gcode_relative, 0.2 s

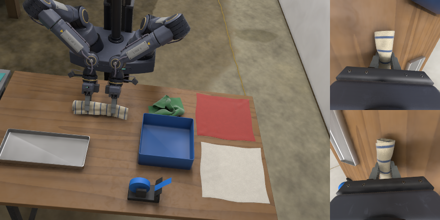R 507 -64 26, 53 -1 -85, -85 0 -53, 29. L 508 56 27, 53 0 -85, 85 0 53, 28. Base. Camera 1624 181 1248, -68 7 -73, -3 99 12

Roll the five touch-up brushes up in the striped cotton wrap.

T1 G91 G1 X0.5 Y0.1 Z0.3 A0.4 B-0.2 C0.0 S27.8
T2 G91 G1 X0.0 Y0.0 Z0.0 A0.0 B0.0 C0.0 S26.6
